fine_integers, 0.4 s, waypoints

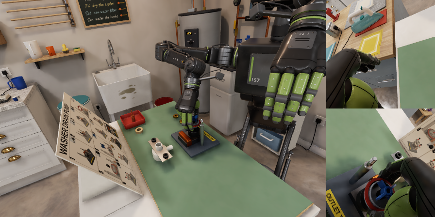R 439 -173 101, -8 5 -100, 99 12 -7, 42, tips 15 17 124, 24 77 125, 6 72 124, -10 42 56, -22 41 51. L 526 94 304, 0 0 -100, -100 0 0, 96, tips 15 12 123, 21 -106 124, 4 -106 125, -13 -107 122, -28 -104 102. Base. Camera 911 131 496, -62 -61 -49, -64 76 -12
43941,-17336,10087,-20247,-22809,165,4227,1514,1726,12405,2350,7668,12483,598,7237,12443,-990,4199,5611,-2169,4145,5133,52637,9422,30441,22214,-22210,-43,9600,1502,1197,12309,2112,-10564,12424,401,-10617,12530,-1257,-10691,12154,-2816,-10435,10223,0,0,0

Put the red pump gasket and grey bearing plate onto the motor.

43935,-17278,9130,-20255,-22809,166,2723,1597,2414,12335,2318,7107,12435,591,7146,12403,-1037,4152,5659,-2120,4100,5166,52642,9412,30433,22216,-22213,-36,9600,1502,1195,12310,2112,-10563,12425,401,-10616,12531,-1257,-10692,12153,-2816,-10435,10224,-10,12,0
